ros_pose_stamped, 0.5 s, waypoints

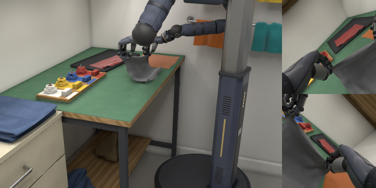R 427 -97 84, 35 9 -93, 90 26 36, 0, tips 13 37 126, 21 50 126, 4 50 126, -13 47 122, -28 49 109. L 413 122 128, 16 -1 -99, -99 6 -16, 0, tips 15 -43 122, 21 -56 125, 4 -54 124, -13 -53 122, -28 -54 109. Base. Camera -512 1481 596, 49 -79 -38, -85 -53 0
right_pose: {position: {x: 0.4272, y: -0.0970, z: 0.0845}, orientation: {x: 0.593, y: 0.785, z: 0.144, w: 0.111}}
right_gripper: {position: 0.0000}
right_thumb: {thumb_x: 0.0135, thumb_y: 0.0372, thumb_z: 0.1257}
right_index: {index_x: 0.0213, index_y: 0.0505, index_z: 0.1257}
right_middle: {middle_x: 0.0039, middle_y: 0.0498, middle_z: 0.1265}
right_ring: {ring_x: -0.0125, ring_y: 0.0466, ring_z: 0.1221}
right_little: {little_x: -0.0278, little_y: 0.0489, little_z: 0.1094}
left_pose: {position: {x: 0.4130, y: 0.1219, z: 0.1277}, orientation: {x: -0.684, y: 0.725, z: -0.057, w: 0.055}}
left_gripper: {position: 0.0000}
left_thumb: {thumb_x: 0.0153, thumb_y: -0.0430, thumb_z: 0.1224}
left_index: {index_x: 0.0209, index_y: -0.0565, index_z: 0.1246}
left_middle: {middle_x: 0.0037, middle_y: -0.0544, middle_z: 0.1236}
left_ring: {ring_x: -0.0128, ring_y: -0.0526, ring_z: 0.1220}
left_little: {little_x: -0.0279, little_y: -0.0543, little_z: 0.1093}
base: {forward: 0.0000, left: 0.0000, turn_left: 0.000}

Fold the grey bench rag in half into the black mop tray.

right_pose: {position: {x: 0.4300, y: -0.0973, z: 0.0839}, orientation: {x: 0.592, y: 0.784, z: 0.148, w: 0.114}}
right_thumb: {thumb_x: 0.0168, thumb_y: 0.0581, thumb_z: 0.1183}
right_index: {index_x: 0.0201, index_y: 0.0391, index_z: 0.1211}
right_middle: {middle_x: 0.0046, middle_y: 0.0430, middle_z: 0.1234}
right_ring: {ring_x: -0.0125, ring_y: 0.0474, ring_z: 0.1221}
right_little: {little_x: -0.0277, little_y: 0.0497, little_z: 0.1094}
left_pose: {position: {x: 0.4151, y: 0.1224, z: 0.1266}, orientation: {x: -0.684, y: 0.725, z: -0.059, w: 0.056}}
left_thumb: {thumb_x: 0.0160, thumb_y: -0.0501, thumb_z: 0.1198}
left_index: {index_x: 0.0200, index_y: -0.0506, index_z: 0.1226}
left_middle: {middle_x: 0.0038, middle_y: -0.0533, middle_z: 0.1231}
left_little: {little_x: -0.0270, little_y: -0.0547, little_z: 0.1093}
